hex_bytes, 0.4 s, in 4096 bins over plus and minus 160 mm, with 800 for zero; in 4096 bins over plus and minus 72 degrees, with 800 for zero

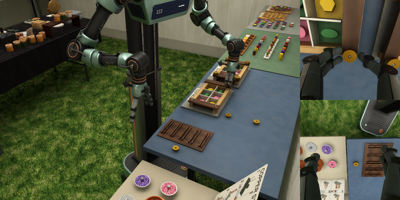R -64 689 970, 0 100 0, 48 0 88, 126, tips 0 -75 146, 12 74 147, -12 74 147. L 447 809 1393, 0 100 0, 51 0 86, 32, tips 0 25 145, 12 -24 146, -12 -24 146. Base. Camera 881, -2 55 84, 100 4 0

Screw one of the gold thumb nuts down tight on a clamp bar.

8008008008008008000008008008008008008008008008008177F97F97FF8002C5BEF800800800800800800800800800800800800
